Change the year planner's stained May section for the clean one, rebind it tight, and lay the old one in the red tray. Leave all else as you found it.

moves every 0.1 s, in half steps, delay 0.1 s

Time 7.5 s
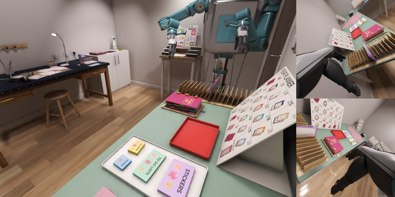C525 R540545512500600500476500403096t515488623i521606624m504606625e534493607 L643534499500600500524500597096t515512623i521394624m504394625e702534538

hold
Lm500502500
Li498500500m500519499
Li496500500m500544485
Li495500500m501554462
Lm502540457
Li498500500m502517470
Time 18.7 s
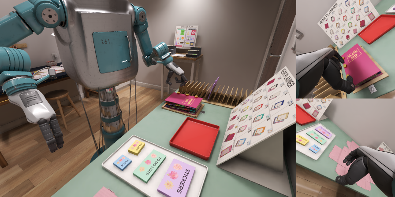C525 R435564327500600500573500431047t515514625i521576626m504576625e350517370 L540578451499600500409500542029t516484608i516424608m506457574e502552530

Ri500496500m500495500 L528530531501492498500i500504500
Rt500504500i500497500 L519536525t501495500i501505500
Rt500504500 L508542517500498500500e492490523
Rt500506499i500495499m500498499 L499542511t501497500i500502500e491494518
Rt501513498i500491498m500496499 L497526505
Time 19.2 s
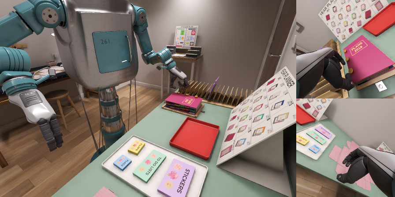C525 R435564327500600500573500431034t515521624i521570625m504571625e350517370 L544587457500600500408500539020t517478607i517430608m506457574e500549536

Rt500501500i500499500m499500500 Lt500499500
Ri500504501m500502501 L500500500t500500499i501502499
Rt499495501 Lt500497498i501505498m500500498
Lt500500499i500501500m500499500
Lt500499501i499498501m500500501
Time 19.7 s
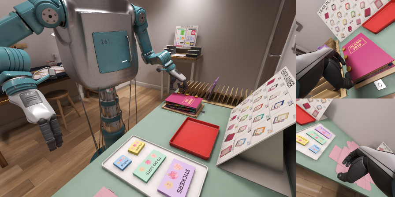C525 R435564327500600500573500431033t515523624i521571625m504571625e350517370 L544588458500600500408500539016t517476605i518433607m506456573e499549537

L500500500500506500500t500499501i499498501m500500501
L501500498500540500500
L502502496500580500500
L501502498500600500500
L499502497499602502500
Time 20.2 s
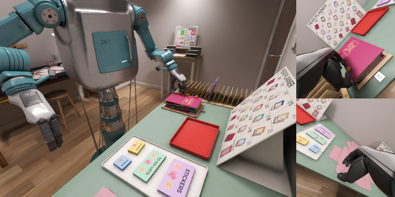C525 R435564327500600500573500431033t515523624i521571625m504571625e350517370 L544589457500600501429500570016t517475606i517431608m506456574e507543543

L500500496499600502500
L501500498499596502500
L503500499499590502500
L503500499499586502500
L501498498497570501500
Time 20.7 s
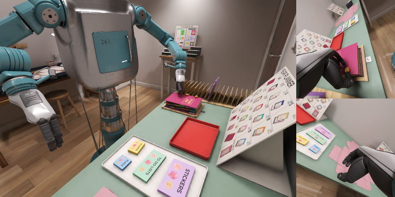C525 R435564327500600500573500431033t515523624i521571625m504571625e350517370 L544589456500600501508499600016t517474606i517431608m506456574e533520547

L499498497497538501500
hold
hold
L502500501
L502502501
L502506501
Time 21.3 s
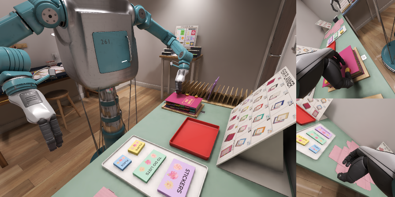C525 R435564326500600500573500431033t515523624i521571625m504571625e350517370 L544589456500600500532500595016t517474606i517431608m506456574e536519543

L501508498
L501510498
L501510498
L500510500
L500510500
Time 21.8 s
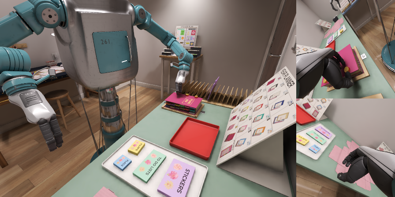C525 R435564326500600500573500431033t515523624i521571625m504571625e350517370 L544591456500600500532500595016t517474606i517431608m506456574e536520543

L500510500
L501510498
L501510498
L500500500
hold
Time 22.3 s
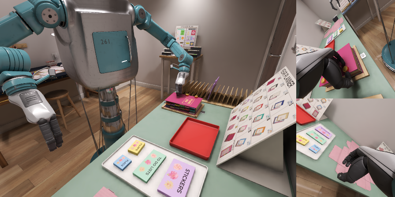C525 R435564327500600500573500431033t515523624i521571625m504571625e350517370 L544593455500600500532500595015t517475606i517432607m506456574e536521542

Li500499501
hold
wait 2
L501498503t501499500i500500501
L501496503t501497500i500502501
Lt500495500i500505500
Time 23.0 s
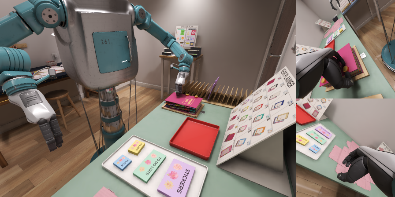C525 R435564326500600500573500431033t515523624i521571625m504571625e350517370 L544593456500600500532500595015t517474606i517432608m506456574e536521542

Lt500496500i500506500
Lt500497500i501506500
Li501505500
Lt500503500i501506500
Lt500502499i500501499
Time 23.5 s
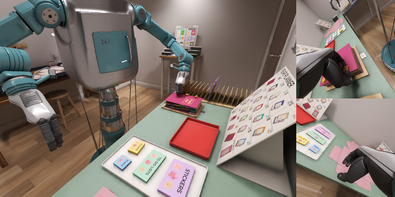C525 R435564327500600500573500431033t515523624i521571625m504571625e350517370 L544592456500600500532500595007t517470607i518440609m506456574e536521542

Lt501495497i501506496m500500498
Lt501487494i502512492m500500497
Lt501483493i503516490m500500497
L502500501500494500500m500500497
L502502501500466500500t502484492i504517490m500500497
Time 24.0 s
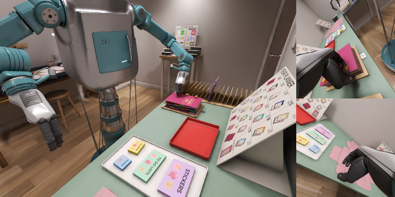C525 R435564327500600500573500431033t515523624i521571625m504571625e350517370 L544592456500600500530500595005t518468606i519440608m506456571e536521543

L499502502500434500500i503518489m500500497e469512529
L499502502500416500500m500500497e443536531
L500502500499410502500
L500502500499408502500m500500497
L499502502500408500500e391594487
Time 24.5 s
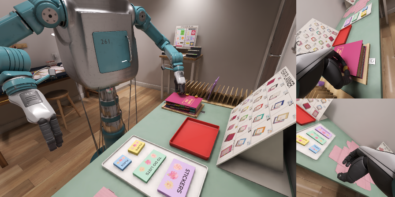C525 R435564327500600500573500431033t515523624i521571625m504571625e350517370 L544592456499600500461500592004t517468606i518440608m506456566e521530548

L499502502501406498500m500500497
L499502502501406498500
L499502502500408500500
L499502502500408500500m500499499e415564413
L499502502502408501500
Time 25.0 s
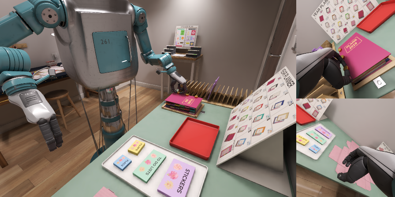C525 R435564327500600500573500431033t515523624i521571625m504571625e350517370 L544592457500600499406500533005t518468606i518440608m506456563e494552533

L497502501502412501500t502487494i503515491e448538405
L497502501500444500500t501495498i501506497
L497502501500486500500t500501500i501500500m500501501
L500502500502540501500i500499500e530484549
L503502499502586501500t500503501i500498500
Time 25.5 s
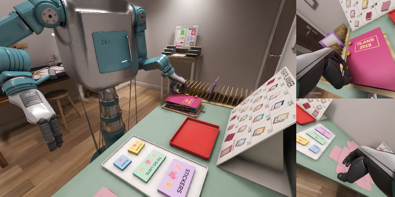C525 R435564326500600500573500431033t515523624i521571625m504571625e350517370 L544592457500600500400500504006t518469606i518439609m506456563e490556524

L503502499500608500500t500503500i500498500
L501500498497614501500t499506501i499494499m500500501e608416608
L499498497497616501500t499506500i499493499m500500505
L498500495499614502500t499503499i499493499m500500506
L500498496499608502500t500500499i500497500m500500506
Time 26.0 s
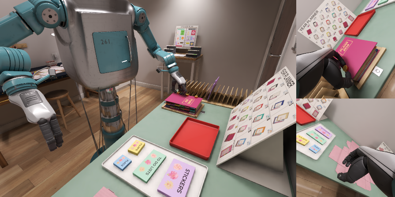C525 R435564327500600500573500431033t515523624i521571625m504571625e350517370 L544593456500600501443499582016t517475607i517432608m506456567e511540546

L501498498498600504500i499500500m500500505
L504498502498592504500i500501500m500500504
L506498501497586501500
L503498499497584501500t500499500i500501500m500500502
L499498497499594502500t500496500i500505500m500500501
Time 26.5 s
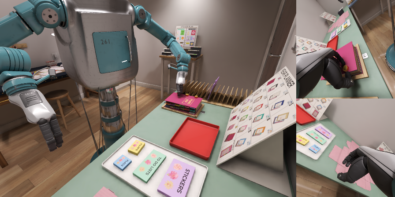C525 R435564327500600500573500431033t515523624i521571625m504571625e350517370 L544593456501600501532499595016t517475606i517431607m506457574e537519542

L497500496499606502500
L498498495499612502500t500496500i500505500
L497498496499614502500i500505500
L496500498500614500500i500505500
L498500499503612499500t500498500i500505500
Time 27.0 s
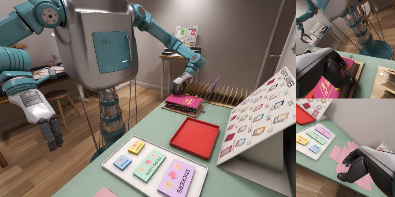C525 R435564327500600500573500431033t515523624i521571625m504571625e350517370 L543593456499600499597501524007t517470606i518439608m506457574e542526521

L499500497503578499500t500500499i500502499
L501500498503530499500t501493497i502507496m500500498
L502500501501470498500t502487494i503513492m500500497
L502500501501418498500t501484493i503515491m500500497
L504500502502392501500m500500497e484486590
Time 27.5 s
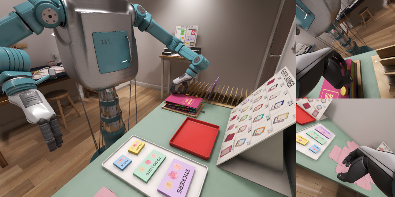C525 R435564326500600500573500431033t515523624i521571625m504571625e350517370 L544593455500600500598500517004t517468606i520440608m506457572e543527519

L502498501500386500500t503483491i502517490m500500497
L502500501500384500500m500500497
L503500504500384500500m500500497
L501500503500394500500
L499500502500406500500m500500497e470488554
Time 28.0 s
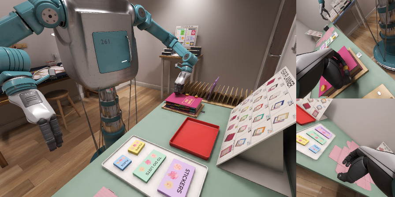C525 R435564327500600500573500431033t515523624i521571625m504571625e350517370 L544592456500600501545499589004t516467606i519440608m506456567e538521538

L499500502498412499500e457512544
L497500501498414499500m500500497
L497500501497414501500e430556522
L498500499497406501500
L498500499500394500500m500499499
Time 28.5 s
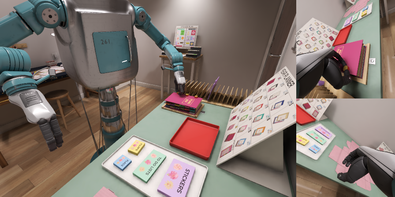C525 R435564327500600500573500431033t515523624i521571625m504571625e350517370 L544592456499600500459500591004t516467606i519440608m506456563e521531548

L499500502501386498500
L499500502501382498500
L499500502501382498500
L499500502500382500500e406568376
L498500499500410500500t502491496i501509495
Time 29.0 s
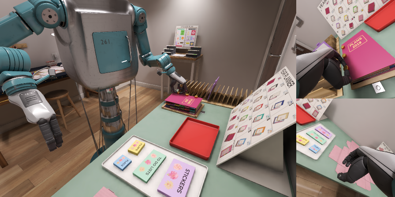C525 R435564327500600500573500431033t515523624i521571625m504571625e350517370 L544592457499600500401499511005t517467606i519440608m506455563e491555527

L498500499501458498500t499500500i500501500
L501500498501516498500t500501500i500499500
L503500499500568500500t500502500i500498500
L503500499500602500500t500503500i500498500e579446610
L503500499500612500500t500503500i500498500
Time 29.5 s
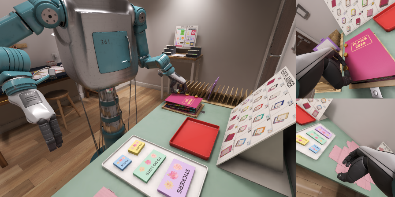C525 R435564326500600500573500431033t515523624i521571625m504571625e350517370 L544592457500600501406500535008t517470607i518438608m506455563e496551534

L501500498499614502500t500507500i500493499m500501504
L500500496499616502500t500505500i499494499m500502507
L500498496497610501500t500502500m500502507
L503498499496602503500m500500506
L502498501498594504500m500499505
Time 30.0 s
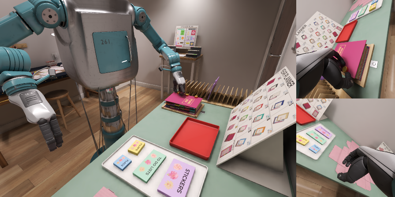C525 R435564327500600500573500431033t515523624i521571625m504571625e350517370 L544593456500600501480499598016t516475607i517431608m506458571e527526548

L505498503499588502500
L504498500499584502500
L502498496499590502500t501500500
L497498496499602502500
L495498496499610502500t501495500i501505500
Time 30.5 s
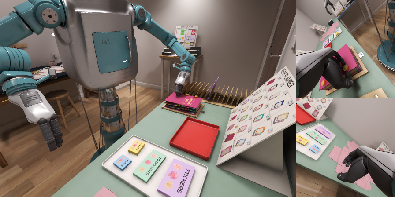C525 R435564327500600500573500431033t515523624i521571625m504571625e350517370 L544593456500600501559499581016t517475607i517431608m506457574e539522537

L497500496499614502500
L497500496500614500500i500505500
L498500499500614500500i500505500
L498498499502594501500i500505500
L500498500503550499500t500498500i501505500
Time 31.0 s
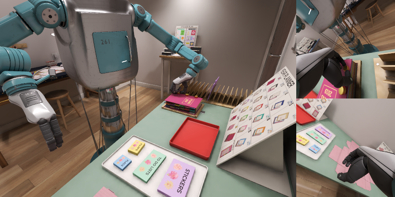C525 R435564326500600500573500431033t515523624i521571625m504571625e350517370 L543592455499600499600501496007t518470607i518439608m506457574e544527514

Lt500497500i500499500
Lt500496497i501505497m500500499
Lt501490494i502512493m500500497
L500502500500480500500t502487492i503515491
L502500501500436500500t501489495i502513493m500500497
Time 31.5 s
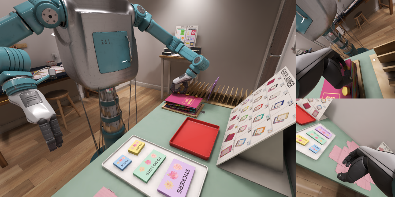C525 R435564326500600500573500431033t515523624i521571625m504571625e350517370 L543592456500600500600500495005t518468606i518440607m507457572e544527513

L502500501500400500500i502513494m500500497e488488583
L502500501500388500500i502512494m500500497
L502500501500386500500t502490496m500500497
L504502502500386500500t502491496i502511495m500500497
L503502504500390500500m500500497
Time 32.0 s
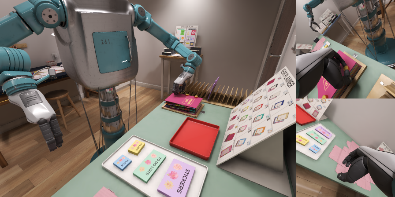C525 R435564327500600500573500431033t515523624i521571625m504571625e350517370 L544592456500600501560499580004t517468606i518440608m507456567e539522536

L501502503500402500500i502510495m500500497e474478561
L499502502498412499500e463504547
L497502501498414499500t502492496m500499498
L497500501500414500500e436546527
L497500501500410500500
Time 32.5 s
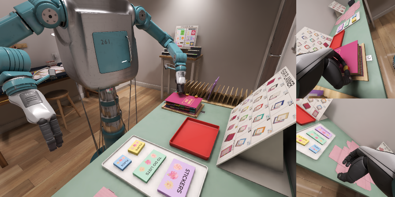C525 R435564327500600500573500431033t515523624i521571625m504571625e350517370 L544592456500600501482499598005t517468607i518440608m507456563e528524548

L497502501498400499500
L497500501498390499500
L499500502501384498500
L499500502501382498500
L498500499501384498500
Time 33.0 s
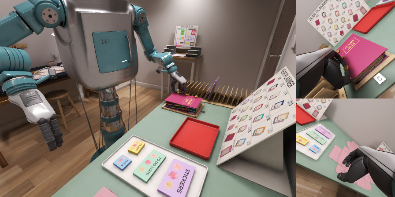C525 R435564327500600500573500431033t515523624i521571625m504571625e350517370 L544592457499600500408500539005t518468607i518441608m507455563e498550536

L498500499503396499500t501494497i501507497
L498500499502438501500t500498499i500502499
L499500497500490500500t500501500i500499500e501504489
L503502499501550498500t500502500i500499500e539480558
L503502499501592498500t500503500i500498499
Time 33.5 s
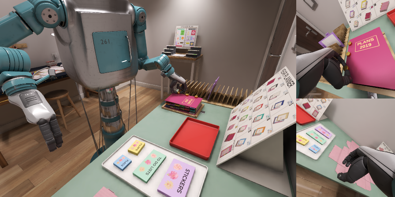C525 R435564326500600500573500431033t515523624i521571625m504571625e350517370 L544592457500600500400500508007t517469607i518439608m507455563e490555526

L501500498500610500500t500503500i500498500
L502500496499614502500t499506500i499493500m500501502
L500500496499616502500m500501506
L499500497499614502500t500502500
L501498498499606502500m500500506
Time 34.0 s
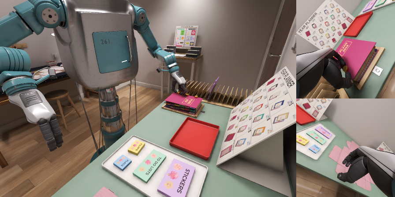C525 R435564327500600500573500431033t515523624i521571625m504571625e350517370 L544593456500600501446499584016t517475607i517432608m507457567e512539546

L503498499499598502500m500500505
L504498502499592502500m500500504
L504498502499586502500m500500503
L503498499499586502500t500497500i500503500
L500500496499596502500t501495500i501505500
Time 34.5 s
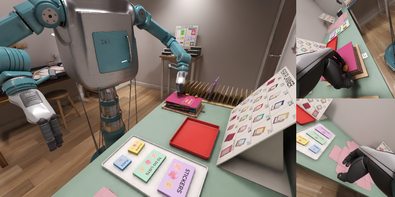C525 R435564327500600500573500431033t515523624i521571625m504571625e350517370 L544592456501600501536499593015t517474607i517432608m507457574e537520542

L498500495499608502500t500495500i501505500
L495498496499614502500i501505500
L495498497499614502500i501505500
L496500498502614501500t500498500i500505500
L498500499503606499500t500501499i500502499
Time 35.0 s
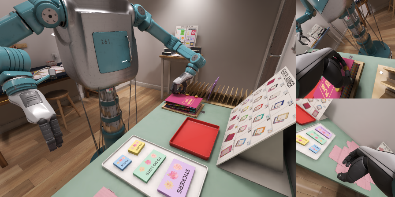C525 R435564327500600500573500431033t515523624i521571625m504571625e350517370 L544592456500600499595501530007t518470607i518439608m507457574e542526525

L500498500503568499500t500497497i500504497m500500498
L502500501503520499500t500494496i501507495m500500497
L502500501501458498500m500500497
L502500501500412500500t500499499i501504498m500500497
L504500502500390500500m500500497e483486592
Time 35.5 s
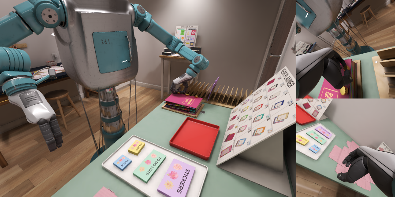C525 R435564326500600500573500431033t515523624i521571625m504571625e350517370 L544592455500600500598500521005t517468605i518440607m507457571e542527519

L504500502500384500500t501499499m500500497
L504498502500384500500t501497499i501505498m500500497
L503500504500386500500i501506497m500500497
L501500503498396499500t500496498i501507496m500500497
L499498502498408499500t500495498i501508496m500500497e467492555
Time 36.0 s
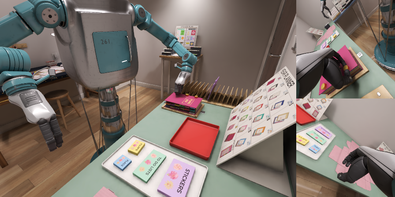C525 R435564326500600500573500431033t515523624i521571625m504571625e350517370 L544592456500600502534498594004t518467606i518440607m507456566e537520541

L497498501497414501500m500499498e454518542
L497498501497414501500m500499498
L497498501498412499500t501495497
L498500499498404499500e400588502
L498500499498392499500
